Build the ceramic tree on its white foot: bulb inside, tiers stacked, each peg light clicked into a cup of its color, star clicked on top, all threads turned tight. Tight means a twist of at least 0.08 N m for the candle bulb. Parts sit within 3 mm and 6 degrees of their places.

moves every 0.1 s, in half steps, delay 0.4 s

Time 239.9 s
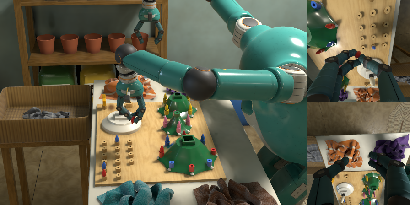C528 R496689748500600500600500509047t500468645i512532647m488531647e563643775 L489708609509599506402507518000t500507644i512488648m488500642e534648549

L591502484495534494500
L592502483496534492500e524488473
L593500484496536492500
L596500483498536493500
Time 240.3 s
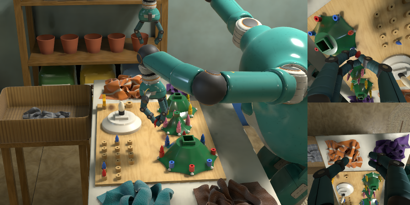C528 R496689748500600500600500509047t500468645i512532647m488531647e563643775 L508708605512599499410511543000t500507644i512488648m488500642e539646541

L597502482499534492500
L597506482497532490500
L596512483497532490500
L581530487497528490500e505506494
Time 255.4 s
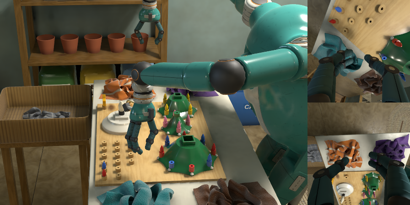C528 R496689748500600500600500509047t500468645i512532647m488531647e564623774 L485712568500598478577514562026t500522645i512479647m488479646e546636539

L439554485502522497500
L464554491500514500500
L485540497499506502500
L497520498
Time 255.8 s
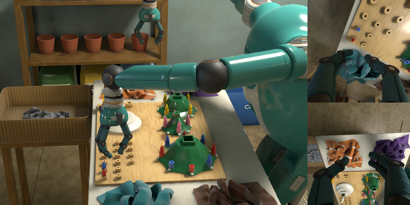C528 R496689748500600500600500509047t500468645i512532647m488531647e564623774 L466717564500598481588509546026t500522645i512479647m488479646e537643552

hold
hold
hold
hold
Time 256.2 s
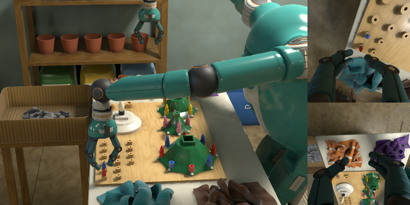C528 R496689748500600500600500509047t500468645i512532647m488531647e564623774 L463723563499598481590509542026t500522645i512479647m488479646e535650559

L504520501t500495500i500506500m500504500
L508536503
L505536504t500495500m500504500
L500524500t500495500i500506500m500504500
L500514500t500495500i500506500m500504500
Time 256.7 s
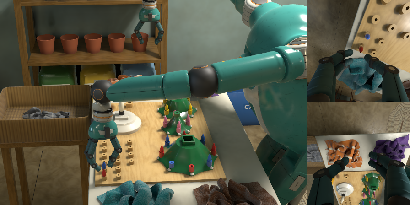C528 R496689748500600500600500509047t500468645i512532647m488531647e564623774 L463726563499598481590509542022t500520645i512481647m488481646e535650559

Lt500495500i500506500m500504500
Lt500495500i500506499m500504500
Lt500495500i500503499m500504500
Lt500501500i500501499m500504500
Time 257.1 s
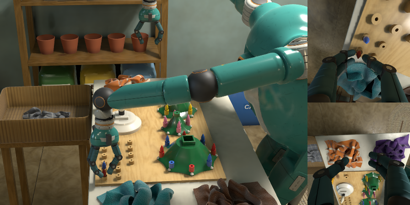C528 R496689748500600500600500509047t500468645i512532647m488531647e564623774 L464731563499598481590509542011t500514645i512487647m488485646e535653560

L500498500m500504500
L500488500t500501499m500504500
L503472500m500505500
L513450502m500505500
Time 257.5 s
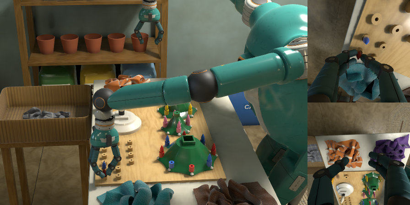C528 R496689748500600500600500509047t500468645i512532647m488531647e564623774 L464731563499598481590509542006t500512646i512488647m488489646e535653560

L532438504499498502500t500496499i500503499m500502499
L557448507499496504500t500488495i500509496m500506496
L583470508501496506500t500482492i500515494m500510494
L598486512501496506500t500482491i500517493m500511494
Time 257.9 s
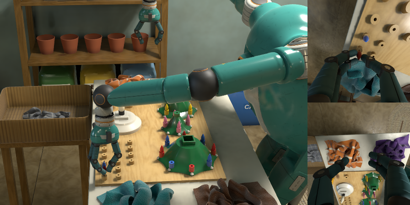C528 R495689748500600500600500509047t500468645i512532647m488531647e564623774 L465725563499598481590509542005t500514645i512489647m488494647e536649556

L602496513500496507500i500518492e553464430
L604502514501496506500t500486493i500520491
L605502515501494506500
L605500515501494506500
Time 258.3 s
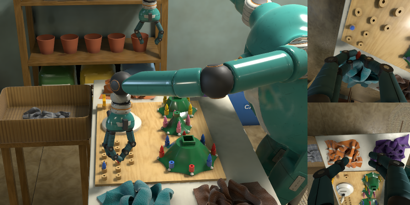C528 R496689748500600500600500509047t500468645i512532647m488531647e564623774 L480717565495598480588514545000t500508644i512488647m488500643e545640539

L605502515499496504500
L605502515499496504500
L604502514501496506500
L599502513501496506500
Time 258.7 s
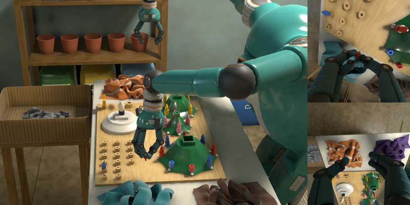C528 R496689748500600500600500509047t500468645i512532647m488531647e564623774 L503717568490597480586519548000t500508644i512488647m488501642e557635527

L591502512500496503500e529492481
L563506509
L532510506500500500500
L513510502
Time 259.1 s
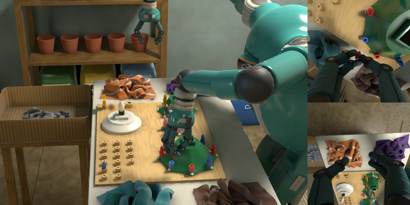C528 R496689748500600500600500509047t500468645i512532647m488531647e564623774 L525717571485597480583523550000t500508644i512488647m488501642e566634520

hold
Li500521490
hold
hold
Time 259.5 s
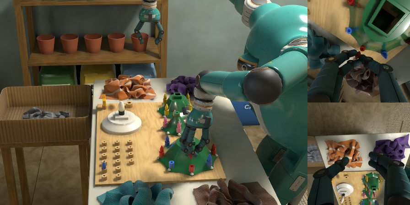C528 R496689748500600500600500509047t500468645i512532647m488531647e564623774 L534719572485597480583524551000t500508644i512488647m488501642e568634519

L503510500498500499500
L503520500497500500500
L503524500497500500500
L500520500
L500518500t500487494
L500516500
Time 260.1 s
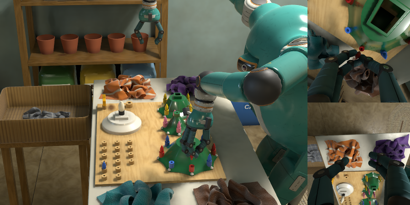C528 R496689748500600500600500509047t500468645i512532647m488531647e564623774 L534720572486597479583523551000t500508644i512488647m488501642e567635519

L500518500
L500520500
L501524498
L501528498
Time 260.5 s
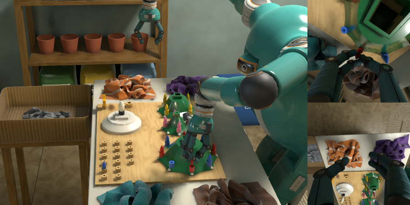C528 R496689748500600500600500509047t500468645i512532647m488531647e564623774 L534724572485596478583524551000t500509644i512488647m488501642e565637520

L501522498i500522489
Lt500485493i500518493
hold
hold
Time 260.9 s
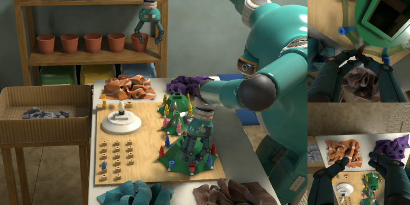C528 R496689748500600500600500509047t500468645i512532647m488531647e564623774 L534727572485596478583525551000t500508643i512488647m488501642e565639520

L498512499t500490495i500515495m500505498
L498508499t500497498i500506498m500502499
L498504499t500501500i500500499m500499500
L498498499t500503501i500499500m500498500
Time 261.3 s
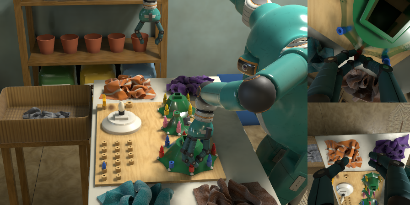C528 R496689748500600500600500509047t500468645i512532647m488531647e564623774 L535728572484596478583525551000t500506642i512487647m488500643e565640520

L498486499t500503500i500497499m500497500
L496472499t500504500i500496500m500496500
L479458502t500512501i500492499m500485502
L456452503500500497500t500513502i500495500m500484503
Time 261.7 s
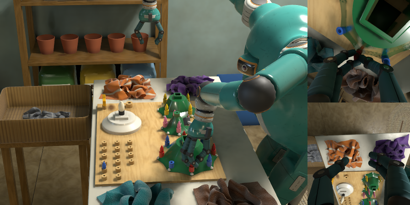C528 R495689748500600500600500509047t500468645i512532647m488531647e564623774 L535727572485596478583524551000t500509643i512485647m488499643e565640520

L427466501502502494500t500509502m500485503e477478521
L406486500500502493500m500491502e463490530
L394496502500502493500e454504536
L394500502502502494500e451510541
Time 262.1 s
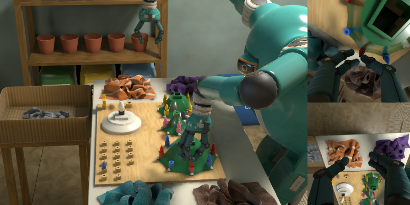C528 R496689748500600500600500509047t500468645i512532647m488531647e564623774 L528719572486597478583523551020t500520644i512479647m488486645e565635521

L394502502502502494500
L393496501502504494500m500499501
L393496501500504493500
L394500499500502493500
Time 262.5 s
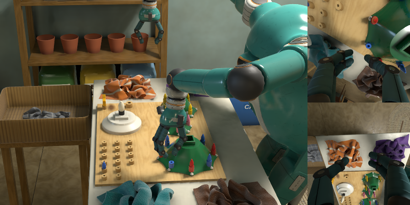C528 R496690748500600500600500509047t500468645i512532647m488531647e564623774 L509718573491597479585518550025t500522645i512479647m488480646e556635528

L396502501501502496500
L398504500501502496500
L410512498501502496500
L421520499
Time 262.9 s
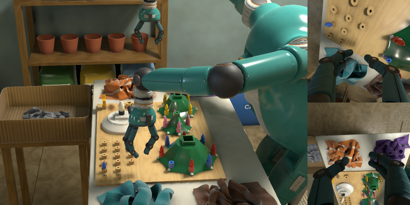C528 R496689748500600500600500509047t500468645i512532647m488531647e564623774 L486718573497598480587513548026t500522645i512479647m488479647e545639540

L447526498498500499500
L474528498
L491522496499500502500
L497512498
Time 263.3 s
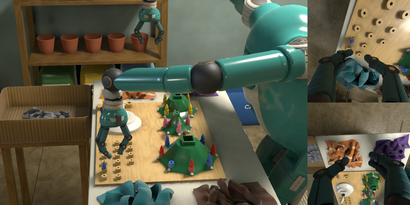C528 R496689748500600500600500509047t500468645i512532647m488531647e564623774 L465721574500598481588509547026t500522645i512479647m488479647e535646558

hold
hold
hold
L500516497t500496501i500505500m500506500
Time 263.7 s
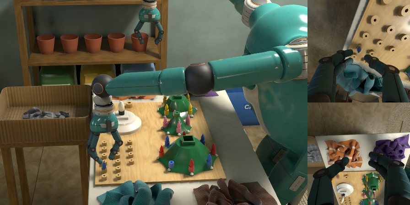C528 R496689747500600500600500509047t500468645i512532647m488531647e564623774 L463724573500598481588509547026t500522645i512479647m488479647e533650564

L498532499
L500534500t500496500i500505500m500506500
L499524502t500494500i500505500m500506500
L500512500t500494500i500505500m500506500
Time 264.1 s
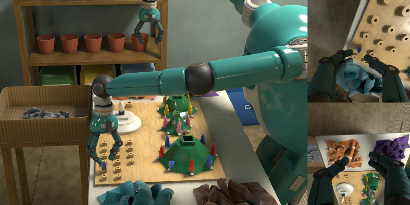C528 R496689748500600500600500509047t500468645i512532647m488531647e564623774 L463727573500598481588509547022t500520646i512480647m488481647e533651564

Li500505500m500506500
Lt500494500i500506500m500506500
Lt500494500i500506500m500506500
Lt500498499i500501499m500502499
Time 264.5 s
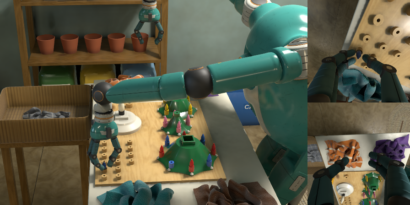C528 R496689748500600500600500509047t500468645i512532647m488531647e564623774 L463731573500598481588509547011t500515646i512485647m488487647e533654566

L500498500t500492496i500507497m500506497
L500488500t500485492i500513494m500510495
L501474498500502500500t500481490i500517492m500513493
L510454500502510501500t500483491i500518492
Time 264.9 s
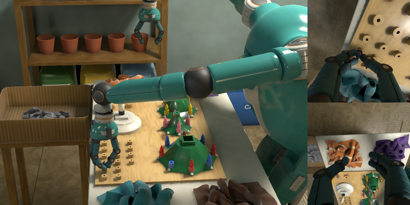C528 R496689748500600500600500509047t500468645i512532647m488531647e564623774 L463731573500598481588509547003t500511646i512488648m488494647e533654566

L528442503504520501500i500520491m500508496
L550448502505528504500
L569466501506534505500
L578486502506536505500
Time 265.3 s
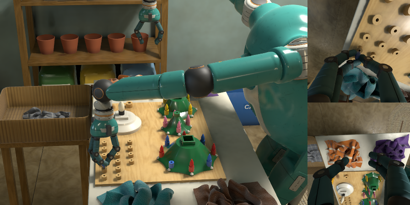C528 R495689748500600500600500509047t500468645i512532647m488531647e564623774 L463725573499598481589509544000t500508644i512487647m488500643e533650562

L578496505506536505500e551472426
L578500505504534505500
L576500504504534505500
L578504505502536504500
